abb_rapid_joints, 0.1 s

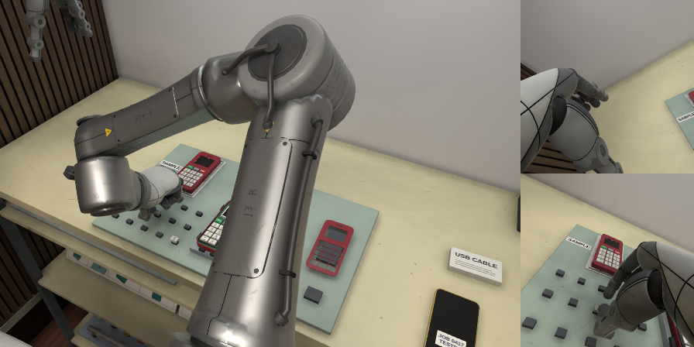R joints 121 28 -100 113 -112 74 -44, 519 73 38, 17 18 -97, 96 -26 12, 1, tips 18 38 123, 19 63 124, 7 47 80, -10 43 71. L joints 87 68 -34 113 83 -108 60, 595 263 323, 0 0 -100, -100 0 0, 104, tips 9 10 133, 25 -112 135, 7 -113 135, -11 -113 131. Torso joints 555. Camera 25 -299 628, 73 23 -65, 32 -95 2
T_ROB_R: MoveAbsJ [120.7,28.3,-99.5,112.9,-112.2,74.0,-44.4], vmax, fine, tool0;
T_ROB_R: g_MoveTo 1.0;
T_ROB_R: Set_thumb [17.6,38.0,122.6];
T_ROB_R: Set_index [19.1,63.1,123.8];
T_ROB_R: Set_middle [7.0,47.2,80.4];
T_ROB_R: Set_ring [-10.4,43.3,71.1];
T_ROB_L: MoveAbsJ [86.7,68.2,-34.4,113.5,83.2,-107.6,60.2], vmax, fine, tool0;
T_ROB_L: g_MoveTo 103.7;
T_ROB_L: Set_thumb [8.8,9.9,133.1];
T_ROB_L: Set_index [24.9,-112.5,134.8];
T_ROB_L: Set_middle [6.5,-112.6,135.3];
T_ROB_L: Set_ring [-11.3,-113.2,131.3];
Set_torso [555.2];

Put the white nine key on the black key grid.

T_ROB_R: MoveAbsJ [119.9,27.4,-99.9,112.6,-113.4,74.0,-43.5], vmax, fine, tool0;
T_ROB_R: g_MoveTo 0.8;
T_ROB_R: Set_thumb [17.7,37.8,122.6];
T_ROB_R: Set_index [19.1,63.2,123.7];
T_ROB_R: Set_middle [6.9,47.3,79.7];
T_ROB_R: Set_ring [-10.4,43.3,71.2];
